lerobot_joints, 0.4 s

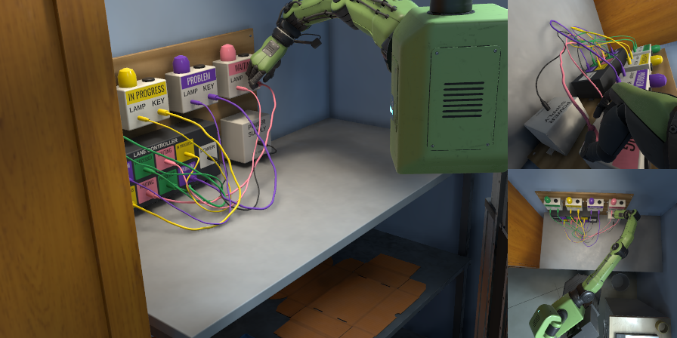R joints -49 106 33 64 39, 415 -741 1048, 36 -46 -82, 57 80 -19, 14, tips 17 26 106, 17 68 108, 7 43 72, -10 40 66. Torso joints 704. Base. Camera 252 973 1455, 10 -93 -36, -99 -9 -6
{"j1.pos": -48.7, "j2.pos": 105.9, "j3.pos": 32.5, "j4.pos": 64.4, "j5.pos": 39.5, "grip.pos": 15, "thumb_x.pos": 17.1, "thumb_y.pos": 25.9, "thumb_z.pos": 106.4, "index_x.pos": 17.1, "index_y.pos": 68.0, "index_z.pos": 107.8, "middle_x.pos": 6.5, "middle_y.pos": 42.6, "middle_z.pos": 72.2, "ring_x.pos": -10.2, "ring_y.pos": 40.2, "ring_z.pos": 65.6, "t1.pos": 704.5, "forward.pos": 0.0, "left.pos": 0.0, "turn_left.pos": 0.0}

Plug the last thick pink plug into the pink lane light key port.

{"j1.pos": -47.3, "j2.pos": 107.5, "j3.pos": 28.1, "j4.pos": 80.0, "j5.pos": 43.0, "grip.pos": 14, "thumb_x.pos": 16.9, "thumb_y.pos": 26.0, "thumb_z.pos": 106.4, "index_x.pos": 16.6, "index_y.pos": 67.4, "index_z.pos": 108.3, "middle_x.pos": 6.5, "middle_y.pos": 43.1, "middle_z.pos": 74.4, "ring_x.pos": -10.3, "ring_y.pos": 40.1, "ring_z.pos": 65.3, "t1.pos": 704.4, "forward.pos": -0.1, "left.pos": 0.0, "turn_left.pos": 0.0}
